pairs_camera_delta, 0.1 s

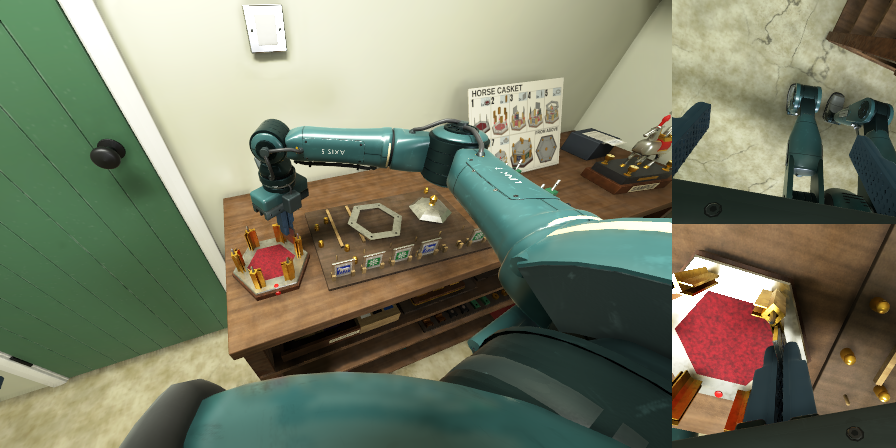R -114 9 567, -1 73 69, 66 -51 55, 2. L -364 163 193, -1 72 69, 87 -33 36, 110. Base. Head -29 43. Camera 484, 0 -73 -69

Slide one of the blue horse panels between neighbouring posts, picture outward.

R: position x=+0 y=+5 z=+4 grip=-2 | L: position x=+0 y=+0 z=+0 | base forward=+0 left=+0 turn_left=+0.0
